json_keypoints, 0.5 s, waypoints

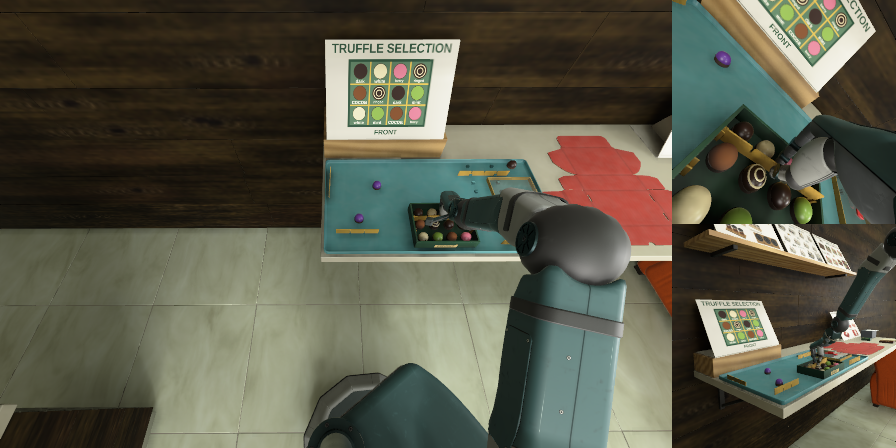R 548 447 41, 12 0 -99, 67 73 8, 0, tips 16 40 124, 17 52 125, 6 45 63. Base. Head 55 58. Camera -21 230 797, 30 43 -85, 82 -57 0
{"arm": {"points": [533.2, 446.4, 160.2, 540.8, 439.4, 40.2, 554.3, 454.1, 41.9], "thumb": [16.4, 39.7, 124.1], "index": [17.3, 51.6, 125.2], "middle": [6.4, 44.8, 62.7]}, "base": [0.0, 0.0, 0.000], "head": [0.959, 1.014]}

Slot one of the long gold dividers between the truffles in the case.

{"arm": {"points": [533.6, 446.4, 152.0, 541.1, 439.6, 32.0, 554.6, 454.3, 33.7], "thumb": [16.2, 38.7, 124.0], "index": [17.2, 52.7, 125.2], "middle": [6.3, 44.8, 63.4]}, "base": [-0.2, 0.0, 0.000], "head": [0.957, 1.014]}
